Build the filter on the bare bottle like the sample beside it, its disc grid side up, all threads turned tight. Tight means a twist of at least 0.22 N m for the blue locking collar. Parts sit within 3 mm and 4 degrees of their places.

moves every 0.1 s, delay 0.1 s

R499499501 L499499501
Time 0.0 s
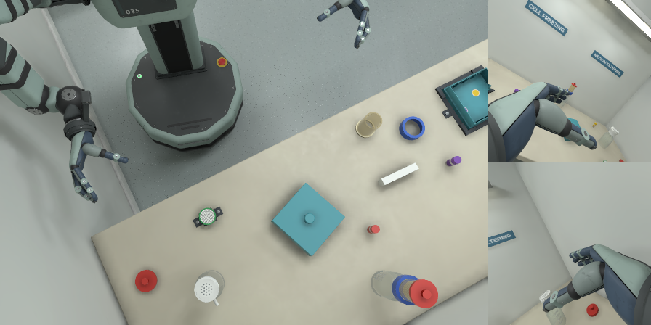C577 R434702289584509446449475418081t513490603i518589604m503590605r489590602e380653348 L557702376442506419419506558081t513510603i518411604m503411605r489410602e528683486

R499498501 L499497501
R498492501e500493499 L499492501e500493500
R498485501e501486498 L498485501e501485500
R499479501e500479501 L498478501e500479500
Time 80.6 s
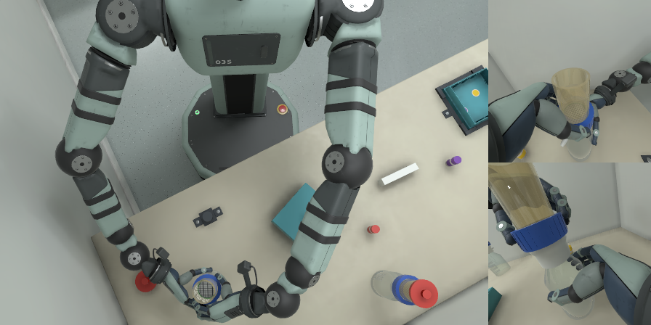C577 R483759229593535512513500401063t512501604i518577606m504578605r489577602e418702301 L485737231451577542565500576060t512496605i518424605m503424605r489428602e552678293

R501499502501502500500t503537494i499480499m500490499 L501499503500498500500t501500500i500500499m500500501r500499500
R500499502500502500500t503539493i499479499m500489499 L501499503500497500500t500501500i500499500m500499500
R501498502500502500500 Li500499500r500499500
R501498502500503500500t503537493i499480499 L501498502499497500500t500501500i500499500m500499499r500499500
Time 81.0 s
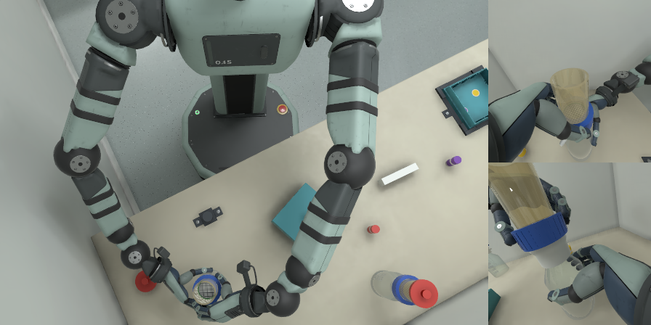C577 R483759229593535510511500401062t513502604i518576606m503577605r489577602e418701302 L485737231450576541563500578063t512498605i518423605m503423606r489427602e553676293

R501498501500504500500t503536494 L501498502499496500500t500502500i500499500m500499500r500498500
R501499502500512500500t502535494i499480499 L502499503500489500500t501505500i500495500m500495500r500494500
R501499504500523500500t502533495i499482499m500490499 L502500503501477501500t501506500i500494500m500494500r500490500
R501498506500529500500t501530497i500483500m500491500e487503510 L503498504500470501500i500496500e524480503
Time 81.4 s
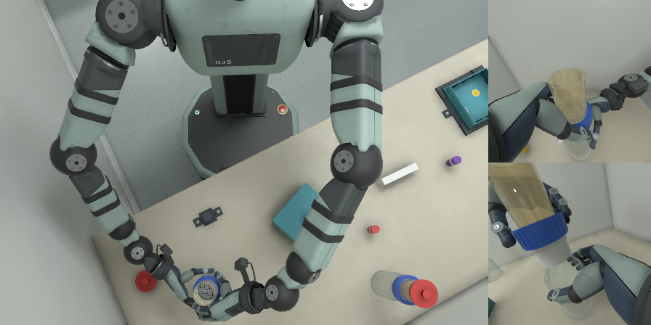C577 R484759229594535501501500400062t513502604i517577606m503578605r489577602e415700302 L485737231447577536556500583068t512500605i518420605m503421605r489424602e556672293

R502498507500535500500t501528497i500484500m501492500e495512509 L503498505500464500500t500502500
R502498505500541500500r501495500e509520505 L502500505500459500500
R503498505500544500500e527527500 L501501505500457500500
R504498504500545500500e546531496 L501500505500456500500
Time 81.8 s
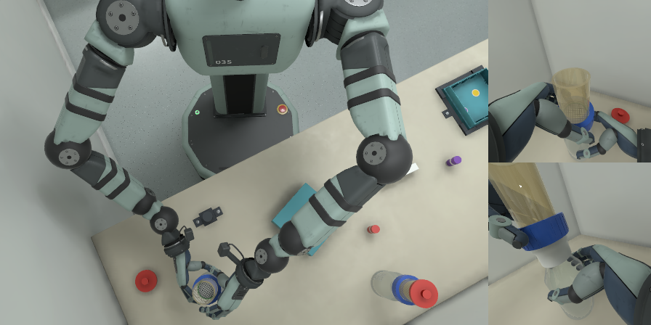C577 R484759230582535454451500413063t513502604i518577606m503578605r489577602e413704306 L485737231436576504506500600076t513505605i518416605m503416605r489416602e564664294

R505499504500545500500 L501500505500456501500
R506500504500544500500 L499500504500456501500
R508500504500543500500 L499500503500456500500
R506498503500530500500 L499501505500470500500
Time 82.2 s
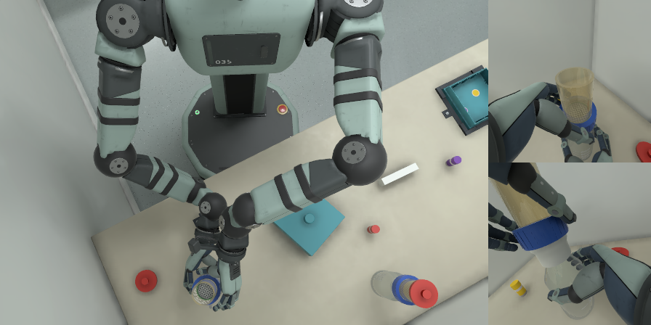C577 R483759230536535414408500461063t513502604i518577606m504578605r490577602e438715303 L486737231446576464444500583076t513505605i518416605m503416605r489416602e551667293

R503498503499513500500 L499501504500487500500
hold
hold
hold
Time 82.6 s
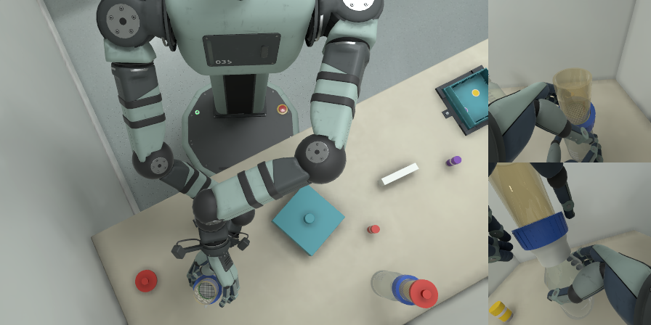C577 R484759230512535407401500487063t513502604i518577606m504578605r490577602e454716303 L486737231458576450424500565076t513505605i518416605m503416605r489416602e538672295

hold
R500498501
L500501501
R499497501
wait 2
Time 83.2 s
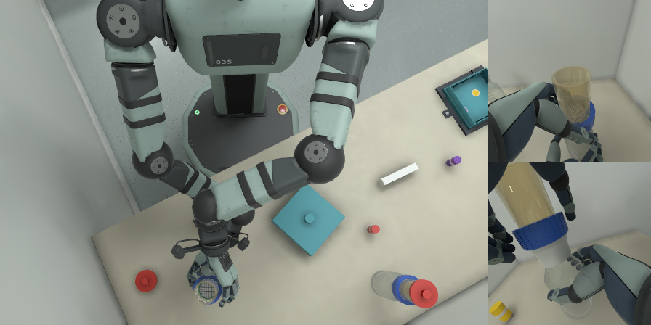C577 R484759230512535407401500487063t513502604i518577606m504578605r490577602e454716303 L486738231458576451424500565076t513505605i518416605m503416605r489416602e538673295

R501498502
L500498502t500497500i500504500m500503500r501503500
L500497502500502500500t500494500i500507500m500506500r501507500
L500497502500503500500t500491500i500510500m500509500r500510500
L500498502500502500500t500490500i500506500m500511500r500505500
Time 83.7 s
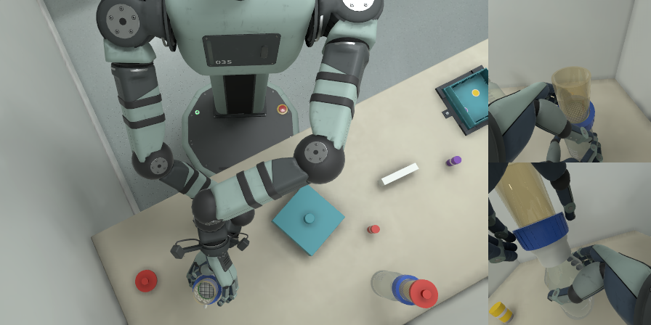C577 R484759230512535407401500487063t513502604i518577606m504578605r490577602e454716303 L485737232457576451425500566070t513502605i518420605m503419605r490419602e539672295

L500499502500502500500t500499500i500501500m500505500r500505500
L501499501500502500500t500497500i500504500m500501500r500505500
R499498501500494500500 L501499501500505500500t500482499i499512500m501504499
R497499500500479500500 L501499500500512500500t501467496i499519499m501508499
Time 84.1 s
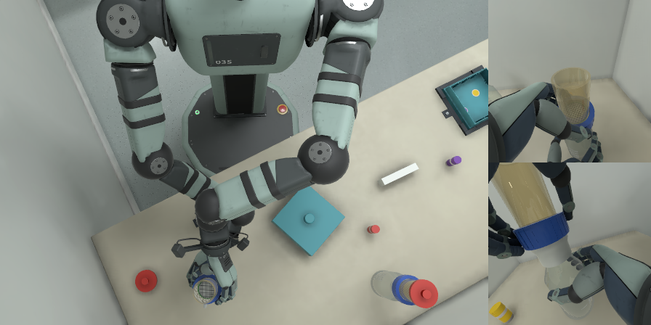C577 R484759230512534407401500487063t513502604i518577606m504578605r490577602e454716303 L485737232456576453427500568062t513499605i518424605m503425605r490427602e540672294

R495498499500466500500 L501499500500519500500t502462493i499522498m501511499r500505500
R494497499500458499500 L501499500500523500500t502464493m500511499r500506500
R495497499499456499500 L501499500499525500500t502463492i499524497m500513498
R497498499499457499500 L501498500499524500500
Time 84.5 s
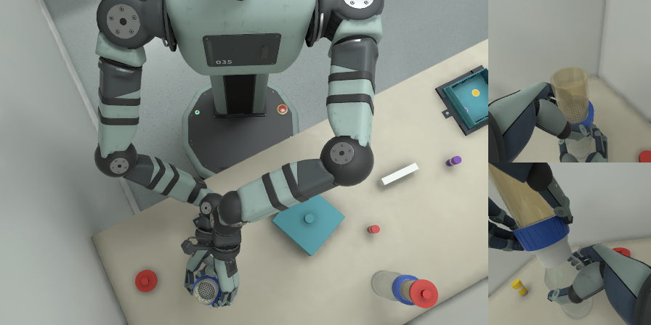C577 R484758229550535421416499446063t512502604i518577606m504578605r490577602e429714305 L485737231446576465446500584058t513495605i518425605m503424605r489429602e551667293

R498498500501465499500t503529497m500491500 L502498500500519500500t501465493m501513499
R499499501502481499500 L502499501500510500500t501466494i500522498m501512499
R500498501 Lt500468494
L501498502i500521498m501511499
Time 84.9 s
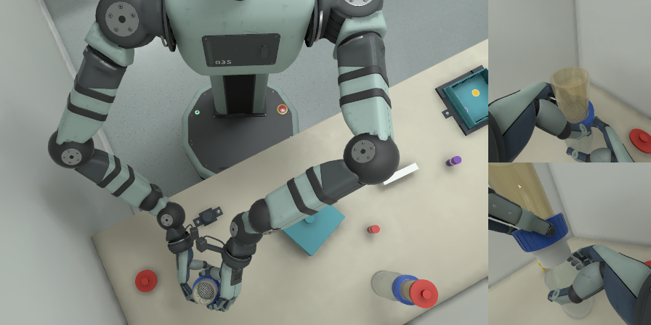C577 R483759229581535453450501413063t512502604i518577606m503578605r489578602e412705307 L485738231439577480470501595058t515495605i518425605m503425605r489429602e559663293

Lt498469495i499520498
Lt498470495m501510499r501505500
hold
L502498501
hold
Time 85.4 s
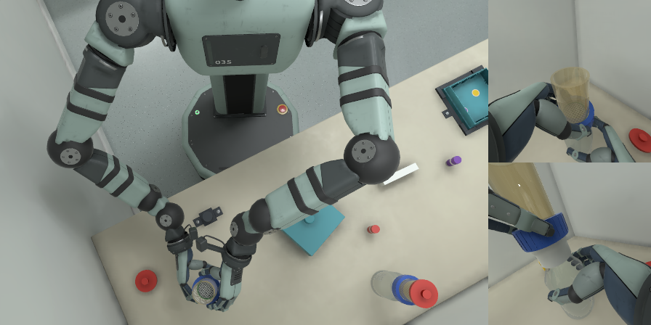C577 R483758230581535453450501413063t512502604i518577606m503578605r489578602e412705307 L485737231439577480469501595058t514496605i518425605m503425605r489429602e559663293

Lt498471495
hold
Rt503530496i499483499m500491499r500494501 Lt497471496i500519499
L501499502500501501500
L501499501500506501500
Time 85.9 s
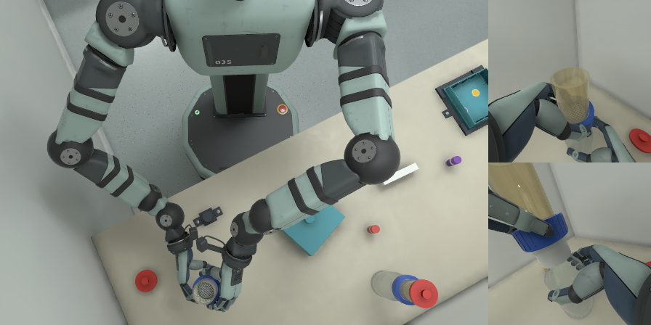C577 R483758229581535453450500413063t513502604i518577605m503578605r489577602e412705307 L485737231439577480469500595058t514496604i518426605m503425605r489430602e559663293

Rt503529497i499484500r500495500 L502499500500513500500
Rt502528497i499485500 L502498500500517500500t498469495
Rt502527497m500492500r501496500 L502498500499518500500
L502498500499519500500t498467495i499519498
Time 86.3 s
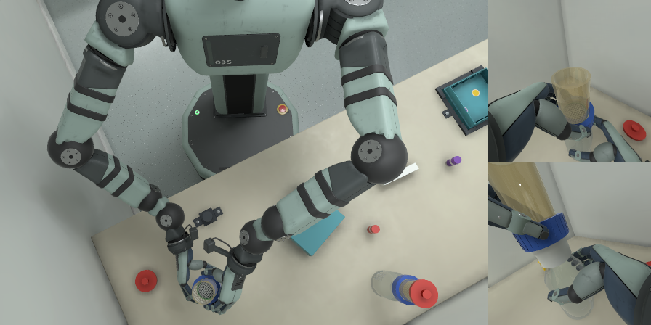C577 R483758229581535453450500413063t513502604i517577605m503578605r489577602e412705307 L485737231436576492487500599058t513496604i518426605m503425605r489430602e562662294

R500499502500499500500 L501498500500519500500
Rt502526498i500486500 L501498500500518500500
L501498500499518500500
L500498501499515500500
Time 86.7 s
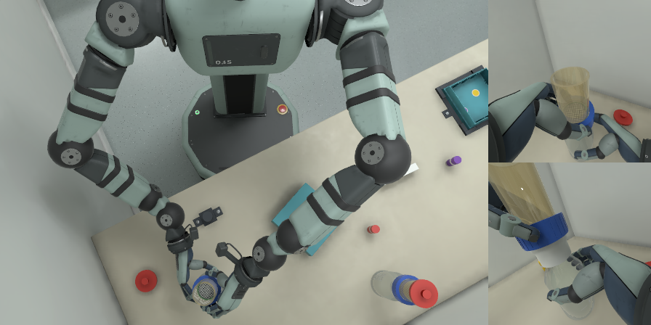C577 R483758230581535453450500414063t514502604i517577605m503578605r490577602e412705307 L485737231436577508513500599058t515496605i517425605m503425605r489430602e564663294

Rt500528497i499485500m501492500r500495501 L500498502500511500500t494468494i500521498m501510499r502505499
R501499501500500500500 L501499502500498500500
hold
Lt493468494
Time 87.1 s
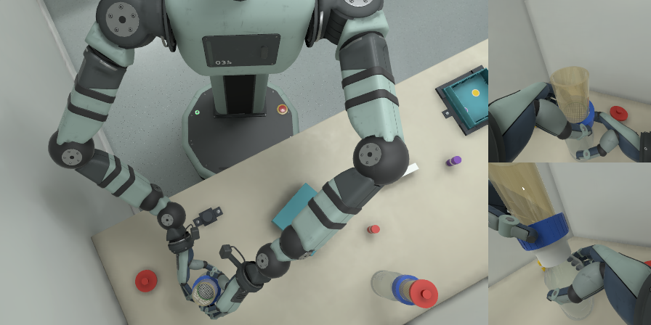C577 R483759229580536452448500414063t514502604i517577605m503578605r489577603e413705307 L485738231437577512518500598058t515496605i517425605m503425605r490430602e563664294

R500498502t500529497i500484500r500497500
hold
L501498501
L502497501499503501500
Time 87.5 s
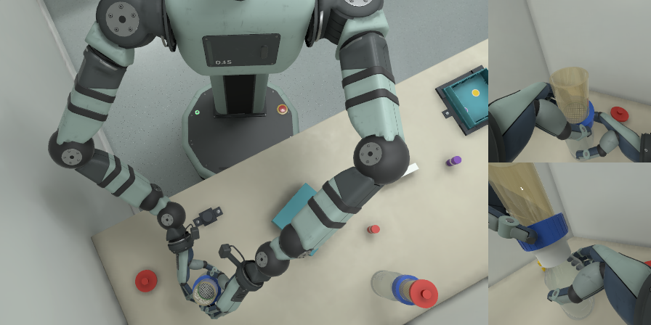C577 R483759229580535452448500414063t513502604i517577605m503578605r489577602e412705307 L485738231437577512518500598058t514496605i517426605m503425605r490430602e563664294

L502496501499505501500t493468494i500519498r501504500
L502497501500505500500
L501497501500504500500
hold
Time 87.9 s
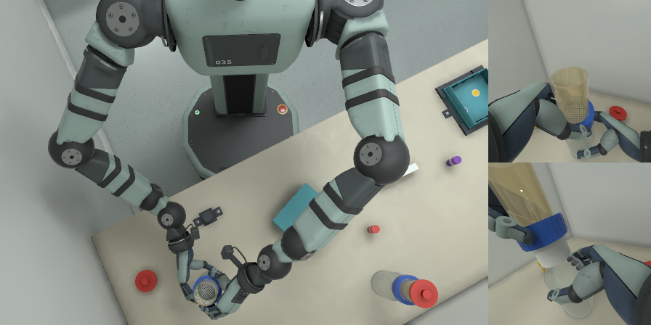C577 R483758229580535451448500414063t513502604i517577605m503578605r489577602e412705307 L486737231438577514522500598058t514496605i517426605m502425605r489430602e563664294

L501498502499502501500t492469495
Rt499530497m501491500r501495500
hold
Rt499521499i500488501m500493500r500497500 Lt496478498i501513500m501507500r501503500
R501499501500499500500t500506500i500497500m500498500r500499500 L501497502499501500500t498493500i500504500m500502500r500501500
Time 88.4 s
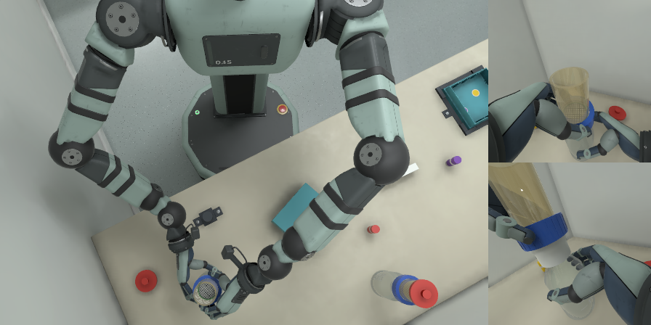C577 R483758230580535451448500415063t513502604i517577605m503578605r490577602e413705307 L486737231437576514522500597058t514497605i517426605m502426605r489430602e563665294

R501499501500500500500t500499500i500501500m500501500r500501500 L501497502499500500500t499500500i500499500m500499500r500499500
R500499502r500501500 Lt499500500
Ri500501500m500501500r500501500 Lt499500500i500499500m500499500r500499500
Rt500501500i500501500m500501500r500502500 Lt501500500i500499500m500499500r500499500
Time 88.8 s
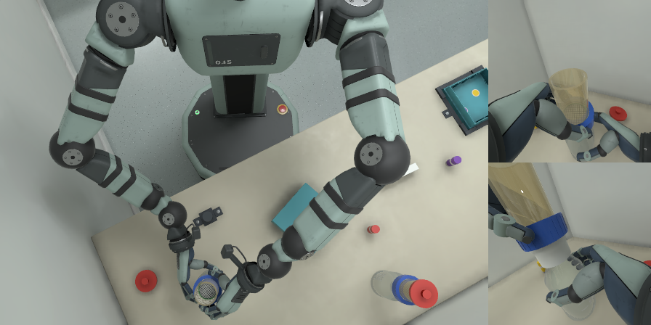C577 R483759230579536451447500415067t513499604i518578605m503579605r489578602e413705307 L486737231437577513522501598062t514499605i517424605m502424605r489429602e564664294

Rt500498500i500503500m500504500r500504500 Lt501502500i500497500m500496500r500496500
Rt500492500i500506500m500507500r500507500 Lt500506500i500494500m501493500r500491500
Rt500491499i500506500m500508500r500508500 Lt499509499i500493500m501492500r500488500
Rt500495500i500504500m500504500r500505500 Lt498505500m501496500
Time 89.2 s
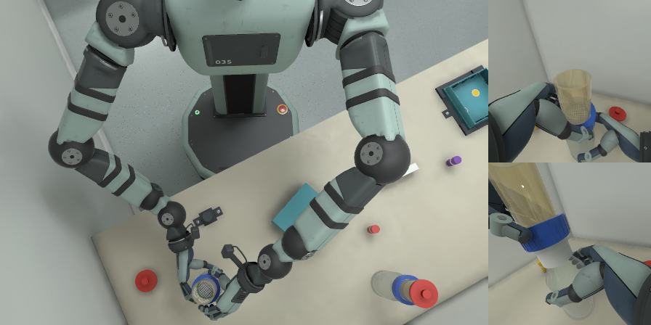C577 R483758230580535451448500415074t513496604i518582605m503583605r489583602e413705307 L486737231437577514522501597069t514502605i517420605m502420605r489424602e564664294

R498498502t499500500r500501500 L502499501t499501500
R490494507500499500500m500499500 L505497500500501500500
R480491513 L510495499500502500500
R474490517501503501500 L513493498
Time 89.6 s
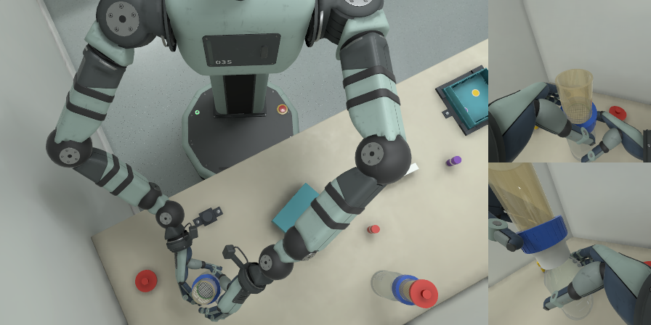C577 R481758231580536452448500414081t512492604i518586605m503587605r489587602e410704307 L487736230437577514523501597078t513506604i517416605m503416605r489416602e564664294

R472490517503507502500 L515492498
R474491515505512503500 L517491498
R477494513506515503500 L519490497
R480496512506516504500 L521489496
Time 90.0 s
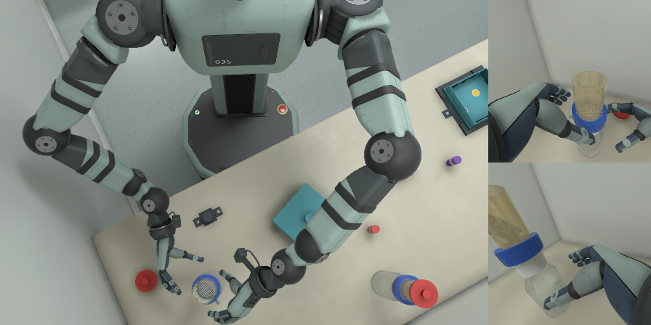C577 R469754237574540445440502420081t512492604i518586605m503587605r489587602e401699313 L493733229437577515524501597078t513506604i517416605m503416605r489416602e568662295

R481497511506516504500 L522488496
R481498510507516504500 L521487497
R481499510507517504500e499502502 L520486497
R481500509506517505500e501505502 L518486497
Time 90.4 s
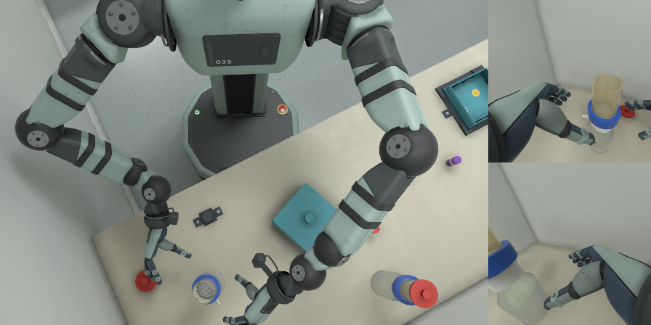C577 R459753241557549434422506437081t512492604i518586605m503587605r489587602e398697315 L501729227437576515524501597078t513506604i517416605m503416605r489416602e574659296

R482502509506516505500 L516486497
R482502508506516504500 L515488498
R482503507506516504500 L514488498
R481505505507516504500 L512488499
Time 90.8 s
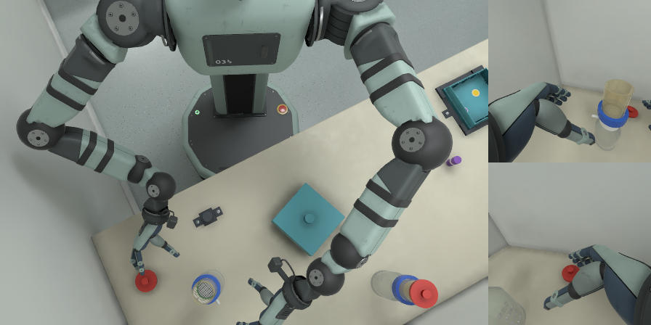C577 R450754244536559428409505459081t512492604i518586605m503587605r489587602e398699315 L508723225437576515524501597078t513506604i517416605m503416605r489416602e578656298

R481508503507516504500 L510489499
R482512499506516504500 L509490499
R485515494505515504500 L509491499
R491516490504510503500 L508492499
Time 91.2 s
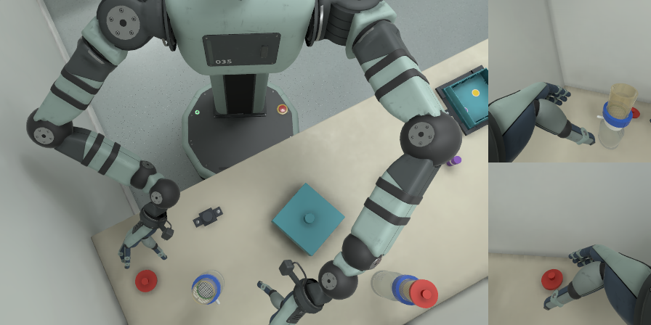C577 R441758245514568428401503483081t512492604i518586605m503587605r489587602e401706318 L513719224437576515524501597078t513506604i517416605m503416605r489416602e580653299

R496514489502505501500 L506493500
R499507494 L503496501
L501498502
hold
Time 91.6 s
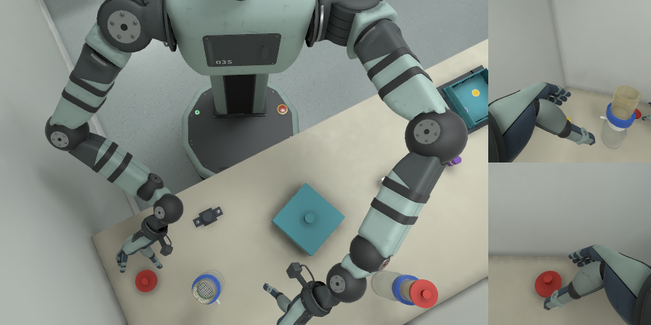C577 R438764241505571430400501493081t512492604i518586605m503587605r489587602e406713318 L516716223437576515524500597078t513506604i517416605m503416605r489416602e581652300

hold
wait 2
L500500501
hold
hold
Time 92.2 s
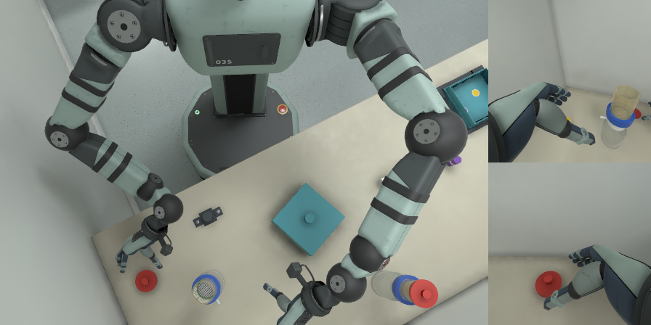C577 R438764241506571429400501493081t512492604i518586605m503587605r489587602e406712318 L516716223437576515524500597078t513506604i517416605m503416605r489416602e581652300

hold
Rm500498500
Rt500499500i498501500m500484498r500492501
Ri497502499m501465487r500471495
Rt501498500i496503499m502457468r501451474
Ri497503499m502468465r502458459
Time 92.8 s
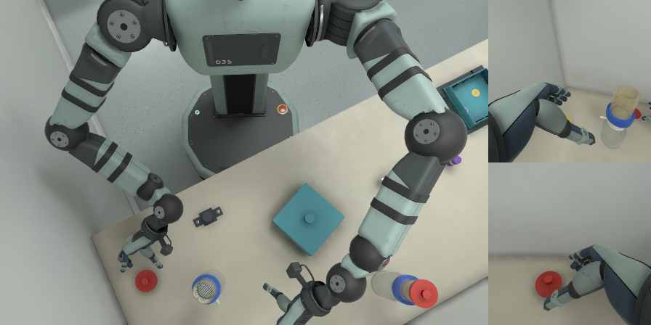C577 R438764241506571429400501493069t512491604i515586605m504559597r490565600e406712318 L515716223437576515524500597078t513506604i517416605m503416605r489416602e581652300

Rm501486475r501479461
Rt500499500r501496478
Rm500499494
Rt500503501i500499500m500500496r500500497
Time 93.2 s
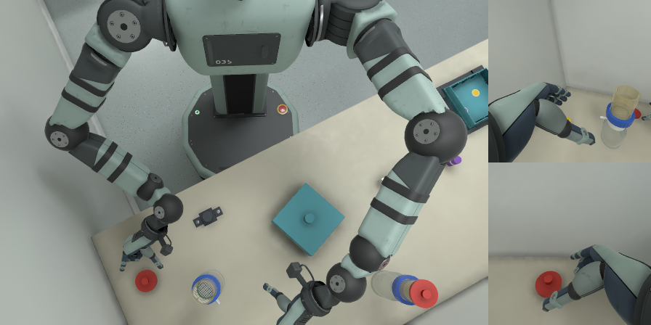C577 R438764241506571429400501493060t513490603i513588604m505537566r491534557e406712318 L515716223437576515524500597078t513506604i517416605m503416605r489416602e581652300

R501505496t500508501i500496501r500500499
R501513489t500511501i500494501
R500517486500500501500t500511500i500493500
R501516486t499510500i499493499
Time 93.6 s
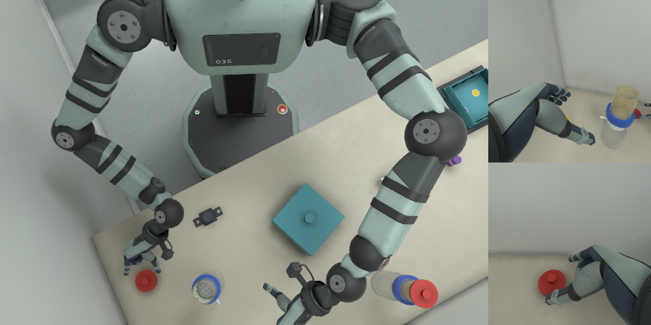C577 R438768237505571430400500493047t513499605i513580607m505537563r491534556e408715318 L515716223437576515524501597078t513506604i517416605m503416605r489416602e581652300

R501513488t499510500i499494499
R501510490t500511500i500494499
R500505494t500510500i500492500 L500499502
Rt500503500i500490500
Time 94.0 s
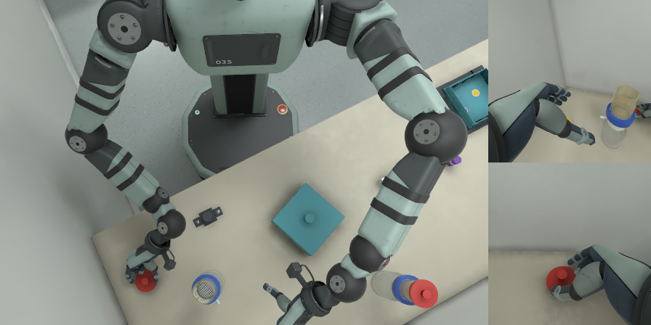C577 R438774232505571429400500493030t512511605i513571605m505537563r491534556e414719317 L515716223437576515524500597078t513506604i517416605m503416605r489416602e581652300

Rt500501500i500495500
Rt500498500
Rt501508499i501491499m500500499r500500499
R501499501500499500500t500502500i500496500m501500500r500500499
R501499502500498500500t500504500i500495500r501500500
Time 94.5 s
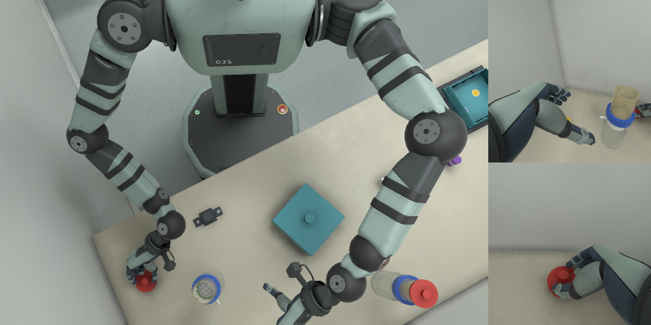C577 R438774232505571429400500493022t513515605i513563605m505537562r491534556e415719317 L515716223437576515524501597078t513506604i517416605m503416605r489416602e581652300

R500499502500498500500t500503500i500496500r500500501
Rt500504500i500495500
Rt500504500i500495500m499500500
Rt500504500i500495500
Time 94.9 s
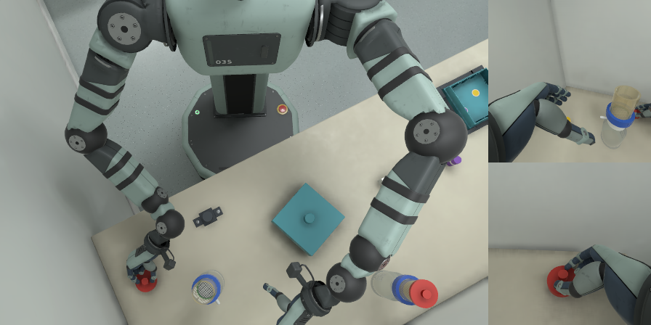C577 R438774232507571430400500491014t513520604i513557605m506537562r492534556e414719318 L515716223437576515524501597078t513506604i517416605m503416605r489416602e581652300

Rt500504500i500495500
Rt499504500i500495500
Rt499504500i500495500
Rt500504499i500496499r500500499
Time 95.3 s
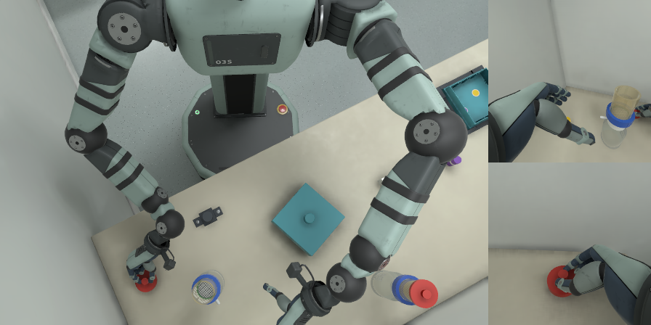C577 R438774232507571430400500491008t513524605i513551606m505537562r491534556e414719318 L515716223437576515524500597078t513506604i517416605m503416605r489416602e581652300

R501491500t501510497i502490496m500500498r500500498
R502480499500502500500t502516494i503484493m500500497r500500497
R504468494500500500500t502517494
R506460488500495500500t502518494i503484494m500500497r500500498
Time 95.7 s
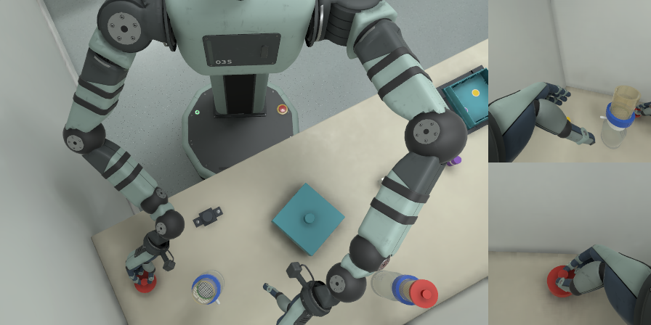C577 R439770231506571430400500492006t513525604i513549605m505537561r491534554e413718317 L515716223437576515524500597078t513506604i517416605m503416605r489416602e581652300

R509457482500492500500r500500498
R513458477500491500500m500500497r500500498
R518458478499490500500t502517495r500500498
R521456484499489500500
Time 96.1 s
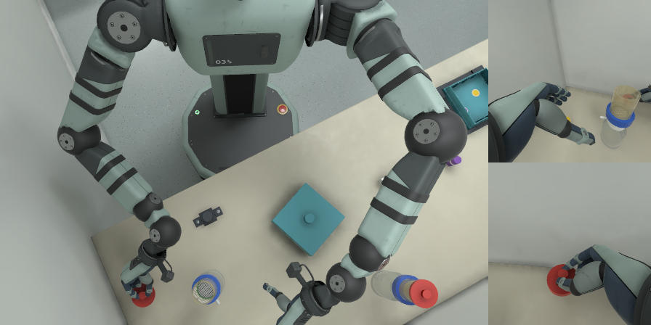C577 R443752224513571431402500482005t512526604i516549606m505537558r491534551e412715315 L515716224437576515524501597078t513506604i517416605m503416605r489416602e581652300

R522454493500488500500t503516495i500483493m500500498r500501498
R522453503500488500500
R522455511499489500500
R522457517499489500500i503484493m500500498r500501498
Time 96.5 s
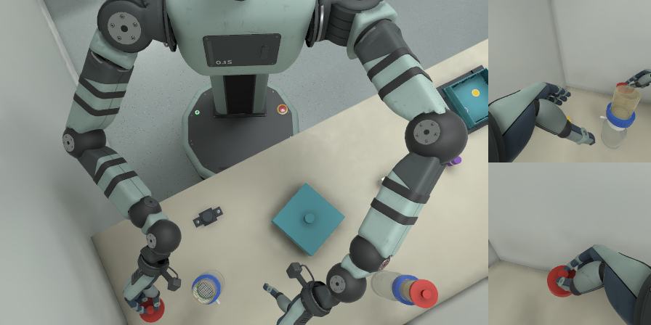C577 R452733220525571434406500465005t513525604i513549605m505537555r491535549e415716314 L516716223437576515524500597078t513506604i517416605m503416605r489416602e581652300

R521460524500489500500
R520465531500489500500e508511505
R517471536500490500500e501505505
R515478538500491500500e494499503
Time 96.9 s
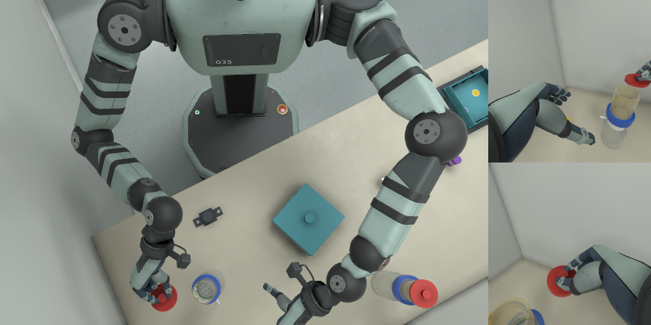C577 R462716230535571439413500450005t514525604i513549605m505537553r491536547e418720316 L516716223437576515524500597078t513506604i517416605m503416605r489416602e581652300

R516485532500492500500e494494498
R521490520500493500500e500492492
R522495506500495500500e507492488
R519499494
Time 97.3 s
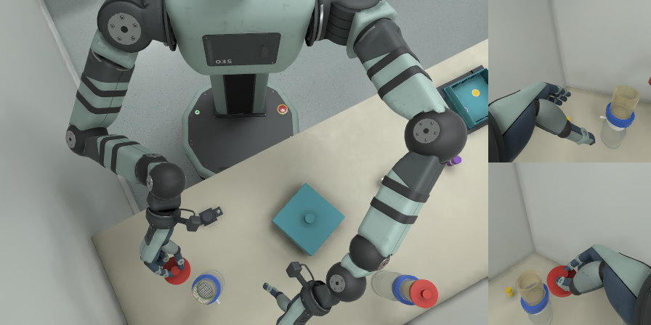C577 R470709243542571443420500440005t514525604i513549605m505537553r491536547e415718315 L515716224437576515524501597078t513506604i517416605m503416605r489416602e581652300

R512501492
R506500497
R501499501
hold
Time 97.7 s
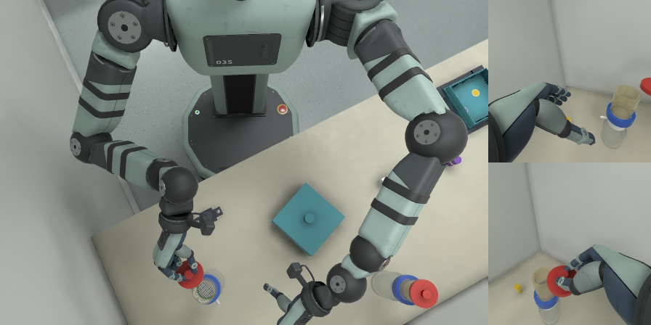C577 R476709240543571444421500438005t514525604i513549605m505537553r491536547e418716311 L516716223437576515524500597078t513506604i517416605m503416605r489416602e581652300

hold
hold
R500500501
R500501501
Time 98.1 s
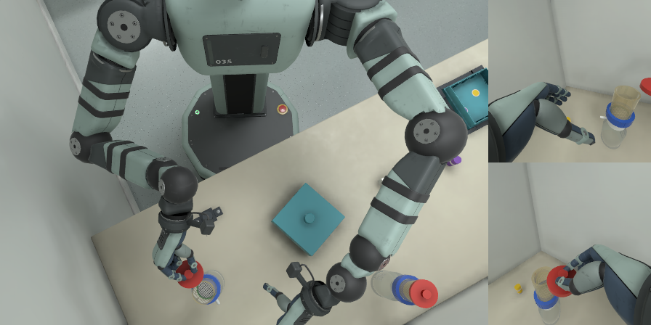C577 R475709240543571444421500438005t514525604i513549605m505537553r491536547e418716311 L516716223437576515524501597078t513506604i517416605m503416605r489416602e581652300

hold
hold
R500499501
hold
R501499499
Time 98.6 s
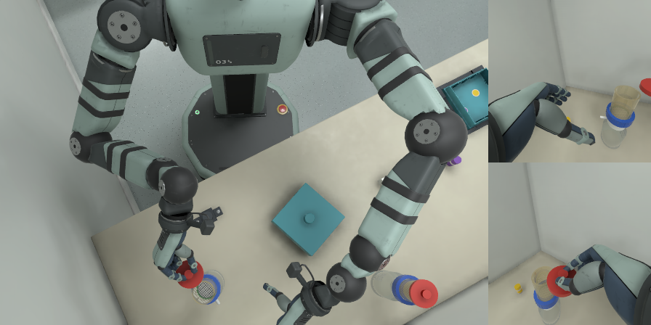C577 R475709240543571444421500438005t514525604i513549605m505537553r491536547e418716312 L515716223437576515524500597078t513506604i517416605m503416605r489416602e581652300

R506500493
R511501487
R514502483t500517494i503484494m500501499r500501499
R514503483500500501500
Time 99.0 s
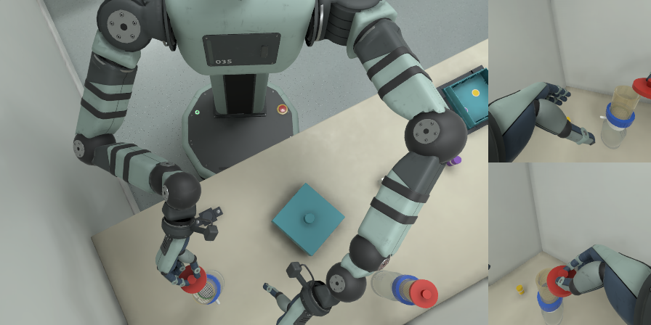C577 R478709237543571444421500438005t514525604i513549605m505537553r491536547e421716310 L515716223437576515524501597078t513506604i517416605m503416605r489416602e581652300

R510505488
R506508493
R502508498
R500506501
